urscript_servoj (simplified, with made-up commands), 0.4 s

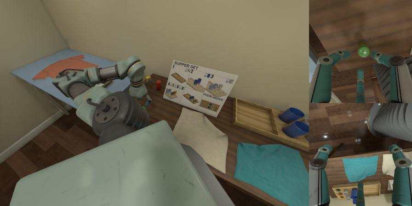R joints 96 49 -72 123 -125 135 116, 392 -223 278, 0 0 -100, 0 100 0, 142, tips 0 -82 147, 71 41 147, -71 41 147. L joints 113 125 -108 144 -141 126 -61, 143 465 128, 0 0 -100, 79 -61 0, 57, tips 0 37 147, 32 -18 147, -32 -18 147. Torso joints 371. Base. Head 65 50. Camera 56 71 601, 27 59 -76, 91 -42 0
right: servoj([1.6720, 0.8586, -1.2635, 2.1399, -2.1771, 2.3532, 2.0236])
right: rq_move(0)
right: set_thumb([0.000, -0.082, 0.147])
right: set_index([0.071, 0.041, 0.147])
right: set_middle([-0.071, 0.041, 0.147])
left: servoj([1.9670, 2.1732, -1.8795, 2.5166, -2.4613, 2.1958, -1.0606])
left: rq_move(152)
left: set_thumb([0.000, 0.037, 0.147])
left: set_index([0.032, -0.018, 0.147])
left: set_middle([-0.032, -0.018, 0.147])
set_torso([0.371])
set_base([0.000, 0.000, 0.0000])
set_head([1.1391, 0.8693])

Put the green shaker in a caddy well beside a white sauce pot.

right: servoj([1.6718, 0.8585, -1.2641, 2.1387, -2.1774, 2.3528, 2.0229])
left: servoj([1.9798, 2.1677, -1.9175, 2.5135, -2.4708, 2.1754, -1.0429])
left: set_middle([-0.031, -0.019, 0.147])
